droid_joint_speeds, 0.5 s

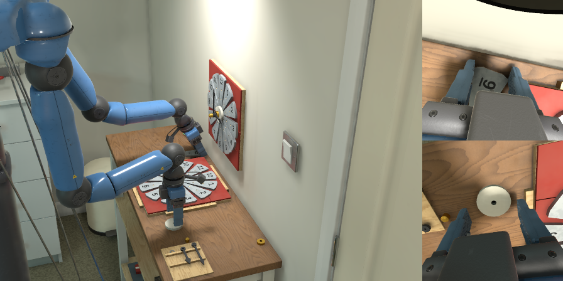R joints -14 -2 102 0 -100 -166, 411 -132 43, 0 0 -100, 0 100 0, 72. L joints 8 20 66 3 -60 -7, 640 288 19, 42 2 -91, 4 -100 0, 53. Torso joints 770. Base. Camera 23 -1550 1106, 30 83 -47, 94 -33 1

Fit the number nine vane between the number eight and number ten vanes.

[0.00, 0.00, 0.00, 0.00, 0.00, 0.00, 0.23, -0.24, -0.23, 0.51, -0.50, -0.37, 1.24, 0.53, 0.000, 0.000, 0.000, 0.000]
